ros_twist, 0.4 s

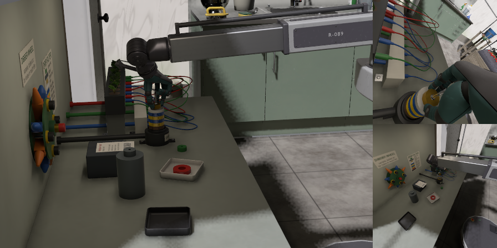R 790 -175 940, 0 0 -100, -63 -78 0, 25, tips 15 26 122, 24 66 123, 6 66 122, -9 29 71, -16 31 61. Camera 906 1580 1486, -12 -94 -33, -99 13 -2

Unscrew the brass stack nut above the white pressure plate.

twist: {linear: {x: 0.001, y: 0.000, z: -0.001}, angular: {x: 0.00, y: 0.00, z: 0.39}}
gripper: {position: 0.010}
thumb: {thumb_x: -0.003, thumb_y: -0.002, thumb_z: 0.001}
index: {index_x: 0.000, index_y: 0.000, index_z: 0.000}
middle: {middle_x: 0.000, middle_y: 0.000, middle_z: 0.000}
ring: {ring_x: 0.000, ring_y: -0.002, ring_z: -0.010}
little: {little_x: 0.000, little_y: 0.000, little_z: -0.003}
